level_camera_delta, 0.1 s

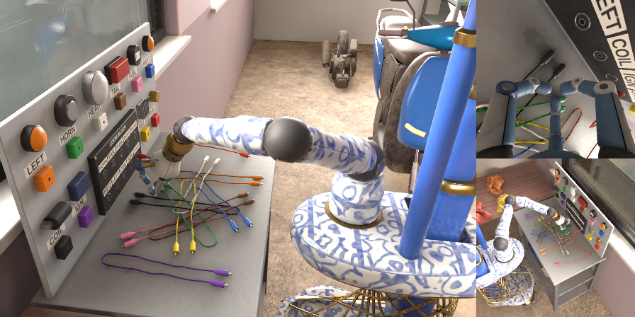R -252 698 1009, -50 84 19, -9 -27 96, 15, tips 0 -15 133, 14 8 132, -14 7 133. Base. Camera 742, 0 51 86, 100 -1 0

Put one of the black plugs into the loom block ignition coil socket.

R493506501500500500501t500500500i499500500m500500500 B500500500
